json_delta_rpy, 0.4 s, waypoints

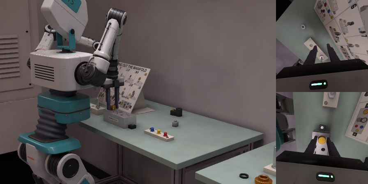R 321 -71 898, 0 0 -100, 99 -15 0, 43. L 440 175 956, 0 0 -100, 79 -61 0, 44. Base. Camera -1121 -1632 1462, 71 67 -22, 69 -73 0

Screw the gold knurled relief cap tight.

{"right": {"position": {"x": 0.3, "y": -0.4, "z": 0.0}, "rotation": {"roll": 0.0, "pitch": 0.0, "yaw": 7.2}}, "left": {"position": {"x": 0.1, "y": -0.1, "z": -0.1}}, "base": {"forward": -0.1, "left": 0.1, "turn_left": 0.0}}
